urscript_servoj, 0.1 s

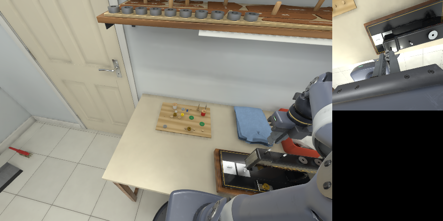R joints 30 4 99 0 77 -32, 336 -157 336, 0 0 -100, 3 -100 0, 11. Torso joints 542. Base. Camera 17 169 766, 66 13 -74, 20 -98 0
servoj([0.5194, 0.0718, 1.7220, 0.0037, 1.3478, -0.5533])
rq_move(229)
set_torso([0.542])
set_base([0.000, 0.000, 0.0000])

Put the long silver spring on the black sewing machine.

servoj([0.5576, 0.0604, 1.7283, -0.0016, 1.3568, -0.5905])
rq_move(236)
